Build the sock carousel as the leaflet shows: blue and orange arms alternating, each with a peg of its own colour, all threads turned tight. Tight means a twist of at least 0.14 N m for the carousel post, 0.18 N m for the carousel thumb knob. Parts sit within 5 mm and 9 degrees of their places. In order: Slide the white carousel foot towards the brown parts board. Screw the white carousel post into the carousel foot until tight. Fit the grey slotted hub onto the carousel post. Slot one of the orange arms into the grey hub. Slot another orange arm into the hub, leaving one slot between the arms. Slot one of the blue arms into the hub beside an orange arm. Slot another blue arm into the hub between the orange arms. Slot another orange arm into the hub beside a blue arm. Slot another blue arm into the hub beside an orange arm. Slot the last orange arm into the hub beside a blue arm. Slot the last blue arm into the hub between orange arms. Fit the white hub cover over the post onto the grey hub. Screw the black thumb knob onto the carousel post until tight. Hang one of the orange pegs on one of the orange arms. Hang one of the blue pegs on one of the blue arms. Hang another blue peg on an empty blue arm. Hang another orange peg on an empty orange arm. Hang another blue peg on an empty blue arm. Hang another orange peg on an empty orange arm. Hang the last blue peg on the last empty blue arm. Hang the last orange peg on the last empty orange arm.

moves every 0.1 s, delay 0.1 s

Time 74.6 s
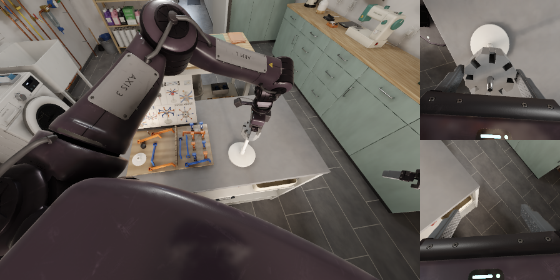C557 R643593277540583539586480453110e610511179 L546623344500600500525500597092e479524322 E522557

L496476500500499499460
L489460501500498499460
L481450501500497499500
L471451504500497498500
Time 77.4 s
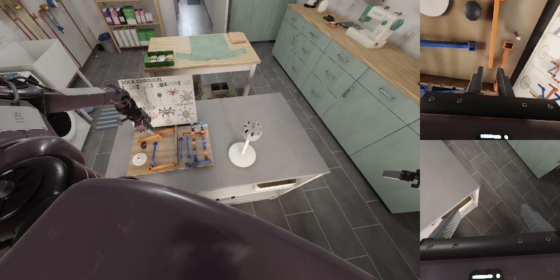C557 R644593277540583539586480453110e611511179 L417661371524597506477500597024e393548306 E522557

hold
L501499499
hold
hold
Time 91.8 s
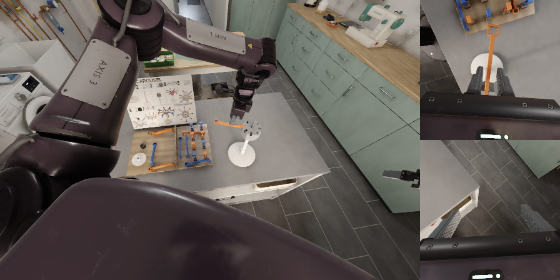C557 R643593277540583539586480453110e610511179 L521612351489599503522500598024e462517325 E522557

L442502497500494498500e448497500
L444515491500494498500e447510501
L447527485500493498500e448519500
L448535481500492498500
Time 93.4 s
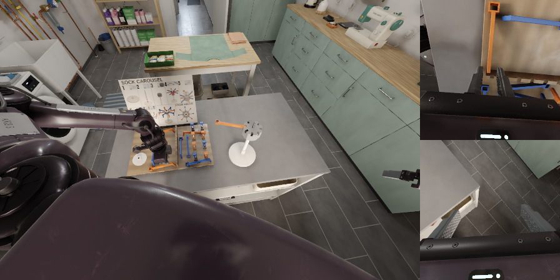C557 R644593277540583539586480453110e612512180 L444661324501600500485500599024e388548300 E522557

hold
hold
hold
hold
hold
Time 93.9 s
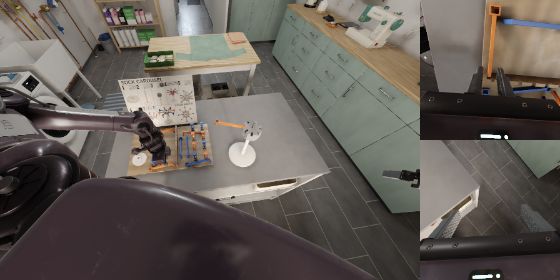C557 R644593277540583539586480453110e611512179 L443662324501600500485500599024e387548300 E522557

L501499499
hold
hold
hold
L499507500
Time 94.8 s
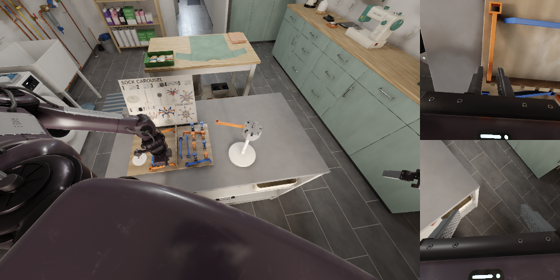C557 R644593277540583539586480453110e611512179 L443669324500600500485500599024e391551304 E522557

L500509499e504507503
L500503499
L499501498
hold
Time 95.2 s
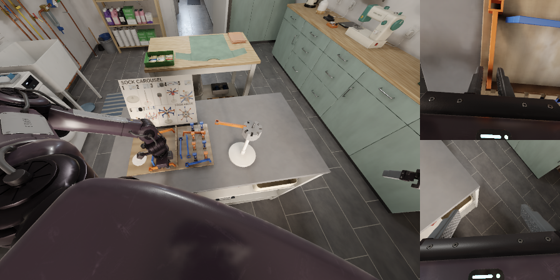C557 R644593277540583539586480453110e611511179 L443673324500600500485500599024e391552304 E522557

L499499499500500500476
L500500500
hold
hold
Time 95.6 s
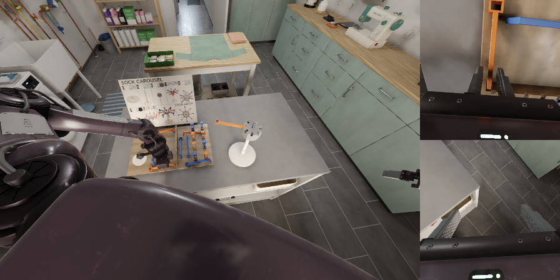C557 R644593277540583539586480453110e611512179 L443673324500600500485500599024e391552304 E522557

hold
hold
hold
hold
L499490499
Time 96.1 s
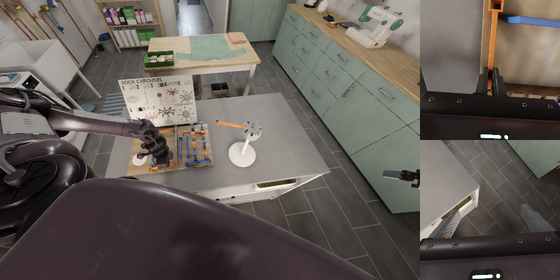C557 R644593277540583539586480453110e611511179 L444673324501600500485500599007e392552304 E522557

L499479499
L499469499
L501462499500499500500
L506462499499498501500
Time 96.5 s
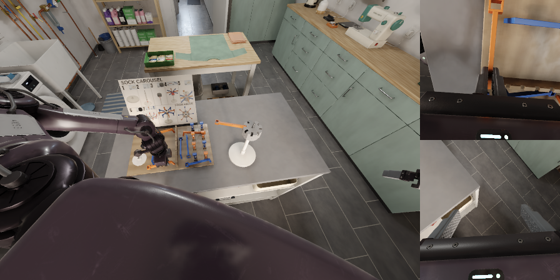C557 R644593277540583539586480453110e611511179 L443665324501600500485500599007e388550300 E522557

L514465500499496501500
L529464502498491501500
L542462503497487501500
L549462503497484502500e533490540
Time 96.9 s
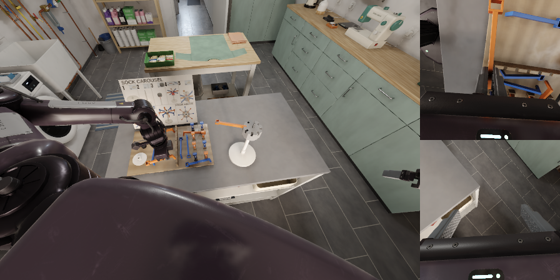C557 R644593277540583539586480453110e612512180 L451648324500600499477501597007e389547301 E522557

L552462502496482502500e541484541
Re501498501 L552463502496480502500e547474538
L552465501496479502500e553463533
L551465502496478503500e557457525
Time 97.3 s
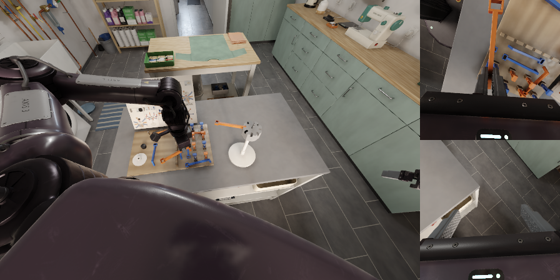C557 R644594277540583539586480453110e611512179 L473632325498600493452505588007e405540318 E522557

L551466502496477504500e557458517
L553467503497477504500e557463510
L554469503497478504500e557470505
L555472503497479504500e557479502
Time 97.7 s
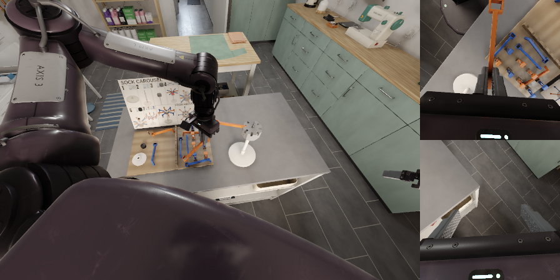C557 R644593277540583539586480453110e611511179 L499615327496599486422505563007e437518326 E522557

L557476502497480504500e559482497
L558483503497482503500e562488493
L557489503498484503500
L551495503499488503500
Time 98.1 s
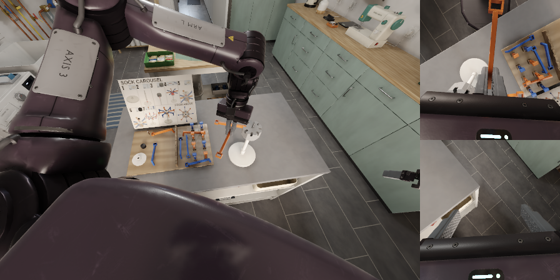C557 R643593277540583539586480453110e610511179 L522606328494598480408503540007e456513325 E522557

L542500502499491502500e550504486
L528502501499494501500e536501487
L515501501
L505501500
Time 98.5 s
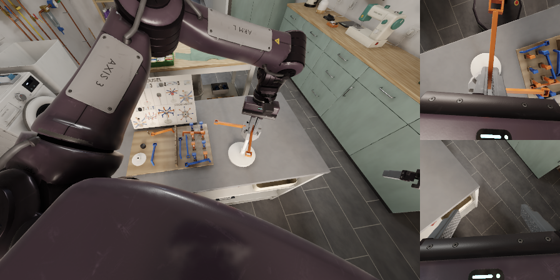C557 R643593277540583539586480453110e610511179 L541606329493597477403499526007e476514319 E522557

L499500500
hold
L498499500500499500500
hold
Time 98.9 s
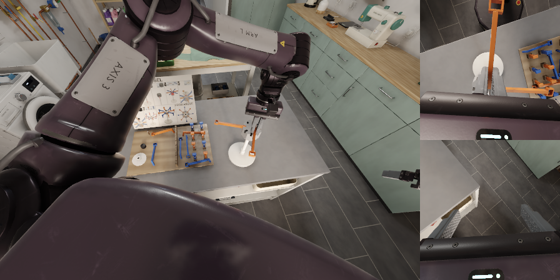C557 R643593277540583539586480453110e610511179 L543606330494597477403500525007e479515319 E522557

L499500498
L497502499
L496504500500501500500
L496505500
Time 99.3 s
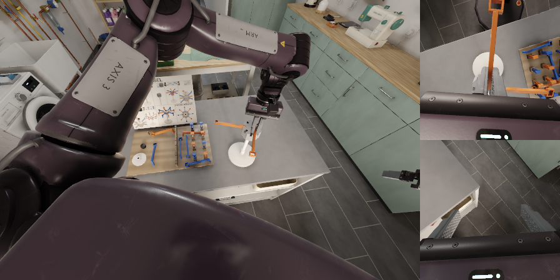C557 R643594277540583539586480453110e610511179 L543607330494597477403500525007e478515319 E522557

L498505499
L498506499
L498507499
L498504499
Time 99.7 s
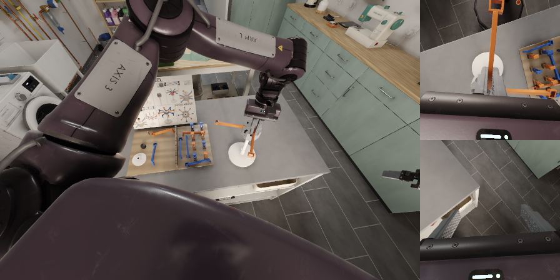C557 R643593277540583539586480453110e610511179 L543609330493597477403500526007e479517319 E522557

hold
hold
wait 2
L497499499
hold
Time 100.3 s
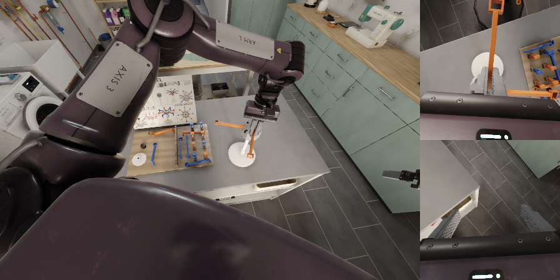C557 R643593277540583539586480453110e610511179 L543610330493597477403499525007e479517320 E522557

hold
hold
L498503499
L498508500
L498511500
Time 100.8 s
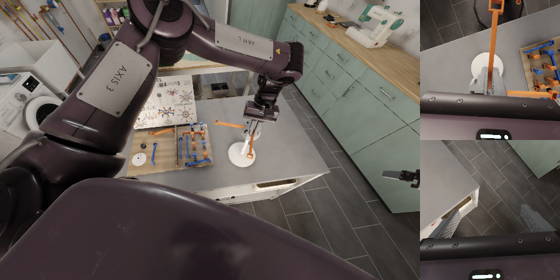C557 R643593277540583539586480453110e610511179 L542612330493597477403500525007e479518320 E522557

L498512499
L498512499
L498512498
L498509498
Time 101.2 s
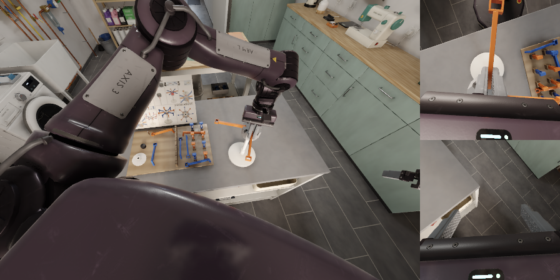C557 R643593277540583539586480453110e610511179 L542617330493597477403499525007e479521321 E522557

L498505499
L498502499
hold
hold
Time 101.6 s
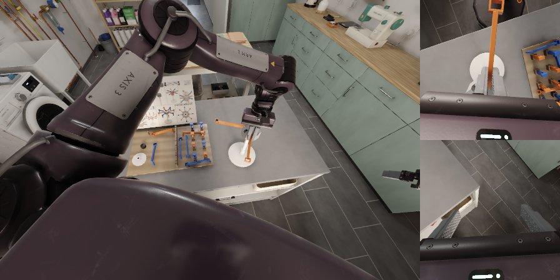C557 R643593277540583539586480453110e610511179 L542619330493597477403499525007e479523321 E522557

L498499499500500500513
hold
hold
hold
L498498499
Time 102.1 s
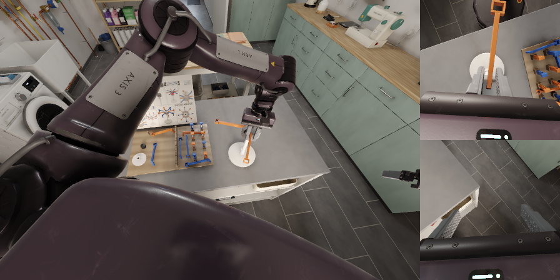C557 R643593277540583539586480453110e610511179 L542619330493597477403499525020e479523321 E522557

L498491499500499500500
L495483499500497500504
L483484500501492501500
L467490500501485503500
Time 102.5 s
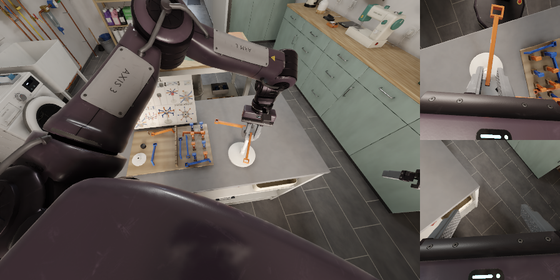C557 R643594277540583539586480453110e610511179 L541615330494597477402499522024e478521321 E522557

L451501501501475505500
L440509501502465507500e445506514
L437515501502459508500
L441518500502456509500
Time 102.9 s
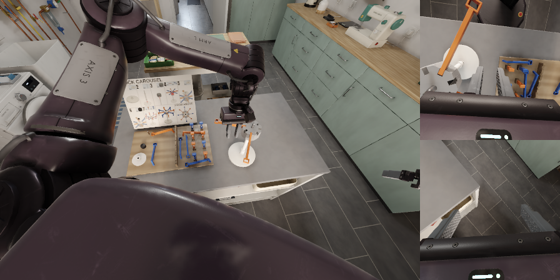C557 R643593277540583539586480453110e610511179 L519616331496597478403491478024e457520327 E522557

L445519499501455510500
L449519500501455510500
L452519501501454510500e458516495
L452519500500453510500e459513491
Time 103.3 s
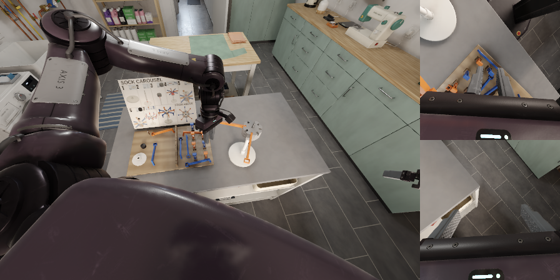C557 R644593277540583539586480453110e611511179 L493626331498597477450479416024e429530328 E522557

L452519500500453510500e460513488
L453520501501454510500e464516487
L454520501500454510500e465515485
L454521500500453509500e466514481
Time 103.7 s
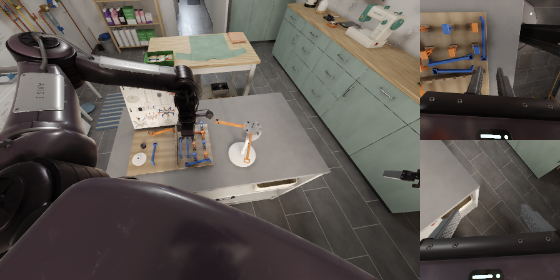C557 R644593277540583539586480453110e611511179 L475634332500597477512477403024e415535323 E522557

L454522500500454510500e470514481
L453522500499454510500e472513480
L451523501499454510500e474512479
L448525501499455510500e476510479
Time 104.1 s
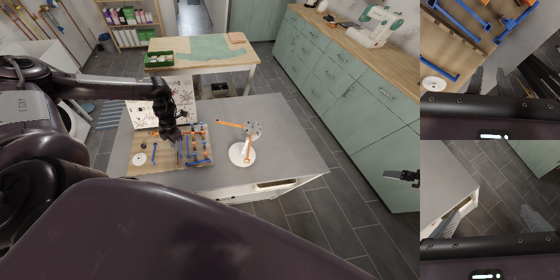C557 R644593277540583539586480453110e611511179 L455644333502597476575483437024e400541314 E522557

L445527501499457509500
L445528500498460508500
L450526500498467507500
L459522500499476506500
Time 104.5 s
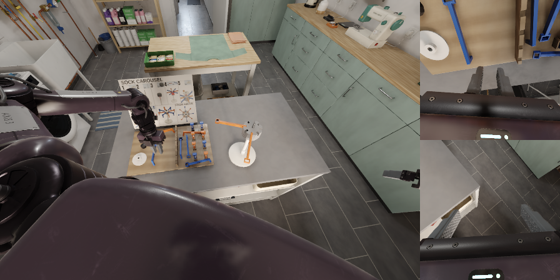C557 R644593277540583539586480453110e611511179 L431656333505597476600494495024e391545304 E522557

L472515500500485504500
L484508500500492502500
L493503499
hold
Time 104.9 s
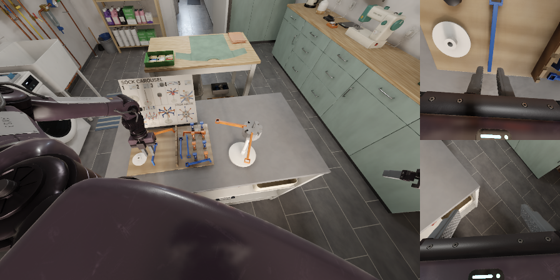C557 R644593277540583539586480453110e611511179 L420662334505597476599499516024e389547301 E522557

hold
L500499499
hold
L501499499
L502499499
hold
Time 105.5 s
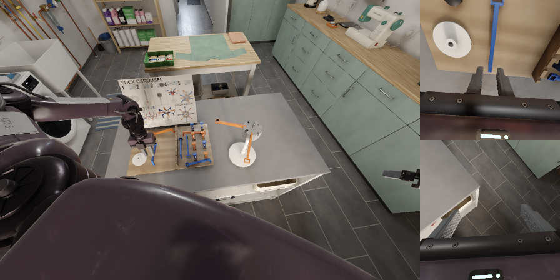C557 R644593277540583539586480453110e611511179 L420662334505597476599499516024e388547301 E522557

hold
hold
L499508499
L499516500500500501500
L499520500
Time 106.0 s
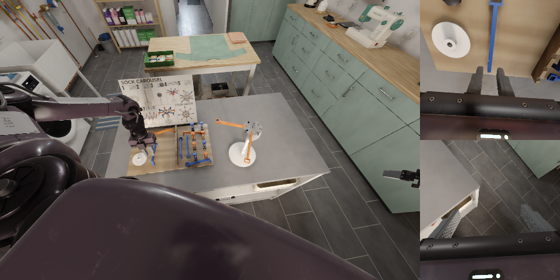C557 R644593277540583539586480453110e611511179 L420664334505597476599499516024e389548302 E522557

L500521500
L500516499
L500509499501500500476
L499503499
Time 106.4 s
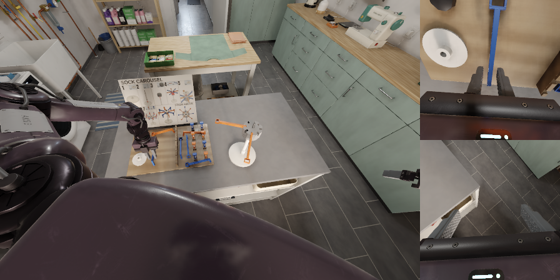C557 R644593277540583539586480453110e611511179 L420673334504597475599500516024e393551306 E522557

L500501499
L500500499
hold
hold
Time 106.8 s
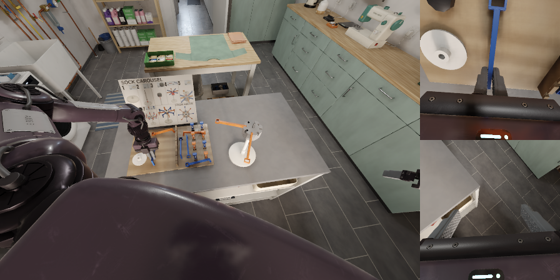C557 R644593277540583539586480453110e611511179 L420674334504597476599500516007e393551306 E522557

hold
hold
L500489499
L500478499
L500468499
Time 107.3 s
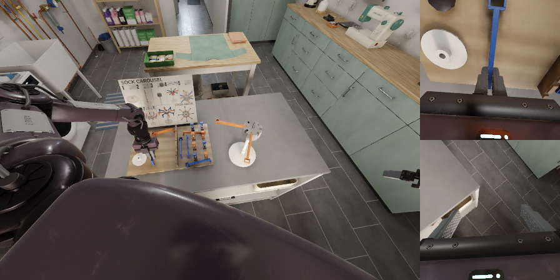C557 R644593277540583539586480453110e611511179 L420670334504597476599500516007e391549304 E522557

L500462498500501500500
L505464499500503500500
L514469499500506499500
L530469499501513497500
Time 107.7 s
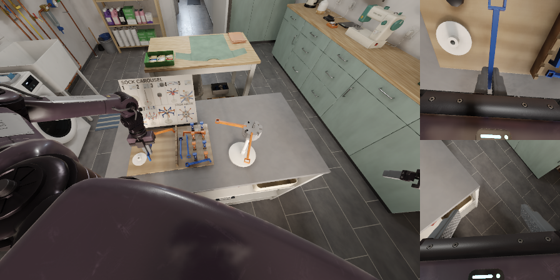C557 R644593277540583539586480453110e611511179 L421657334504597477599499514007e387547299 E522557

L545468498502520495500
L553467498503527494500
L556467498504531494500e516490521
L557467498504534494500
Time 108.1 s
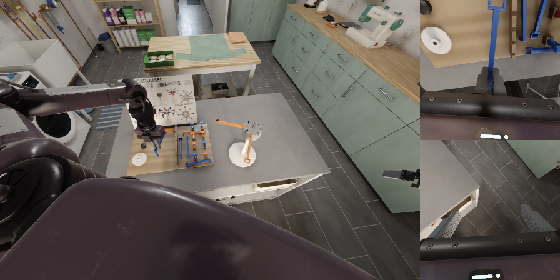C557 R644593277540583539586480453110e611511179 L439643334503598479598493484007e389545301 E522557

L557468498504537493500e526484528
L557470498504539493500e534477530
L556470498504541494500e538471529
L557470498504543494500e544472527
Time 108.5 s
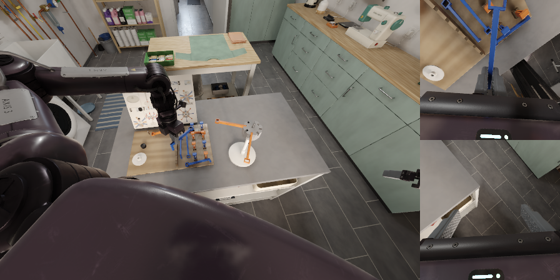C557 R644593277540583539586480453110e611511179 L464629333502599484573487433007e400537313 E522557

L558470498504543494500e548469522
L558471498504543495500e552468518
L557472499505543496500e554472513
L559474499504542496500e555477509
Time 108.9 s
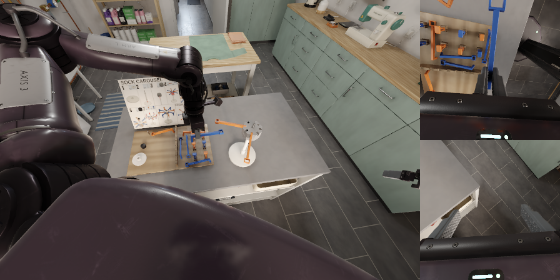C557 R644593277540583539586480453110e611511179 L493615333500599490506490401007e427520324 E522557

L560476498504541497500e557481505
L561480498504539497500e560483500
L561485498503537498500e562486495
L562492498503534499500e564492491
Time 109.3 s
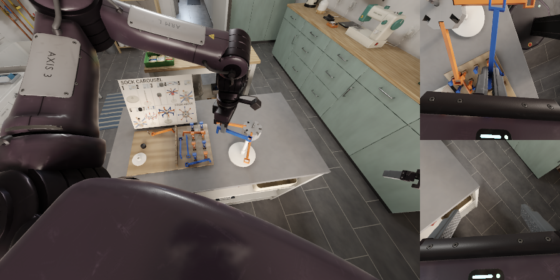C557 R644593277540583539586480453110e611511179 L517606332500600495453495412007e446514325 E522557

L561498498503530499500e563498487
L554503498502524499500e557503485
L544507498502518499500e547506484
L529506499501511499500
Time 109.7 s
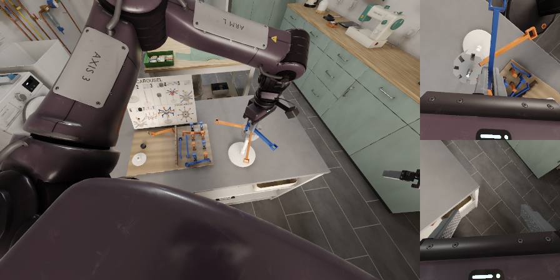C557 R643593277540583539586480453110e610511179 L544604331499600498419498442007e473512320 E522557

L515504500501506499500
L505501500
hold
hold
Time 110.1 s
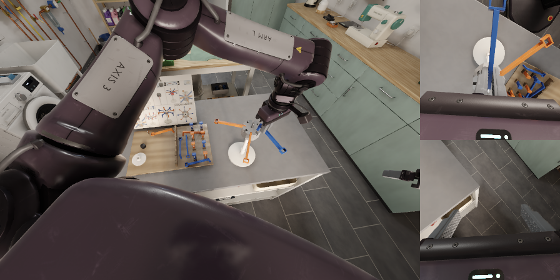C557 R643593277540583539586480453110e610511179 L553606331499600500412500452007e482514316 E522557

hold
hold
hold
L497500499
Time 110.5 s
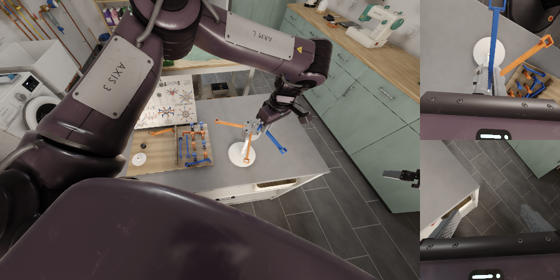C557 R643593277540583539586480453110e610511179 L553606331500600500412500452007e482514316 E522557

hold
hold
hold
hold
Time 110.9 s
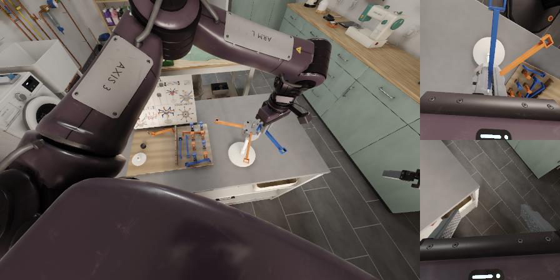C557 R643593277540583539586480453110e610511179 L553607331500600500413500452007e482514316 E522557

L498502498500501500500
L498504497
L498505498
L499504499
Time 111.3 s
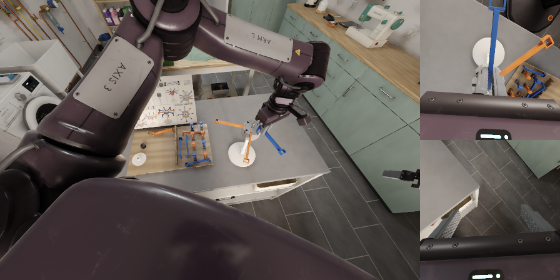C557 R643593277540583539586480453110e610511179 L553608331500600500412500452007e482514316 E522557

L498505499
L498507499
hold
hold
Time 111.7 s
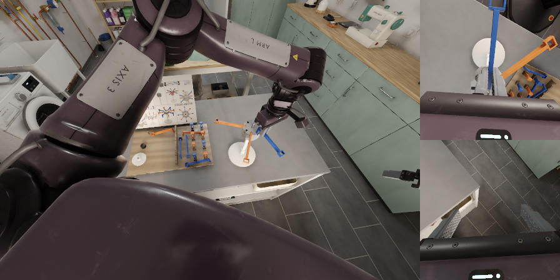C557 R643593277540583539586480453110e610511179 L553611331500600500412500452007e483516317 E522557

hold
L498503500
L497508500
L498511500
L498512500
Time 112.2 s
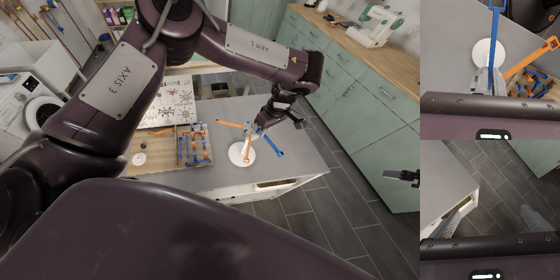C557 R643593277540583539586480453110e610511179 L553613331500600500412500452007e483517317 E522557

L498512499
L498511499
L499508499
L498506499
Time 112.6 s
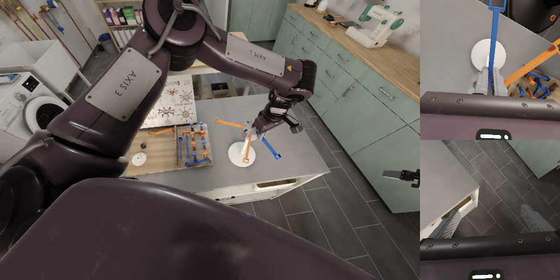C557 R643593277540583539586480453110e610511179 L553618331500600500412500452007e484520318 E522557

L498503499
hold
hold
L498501499500500500513
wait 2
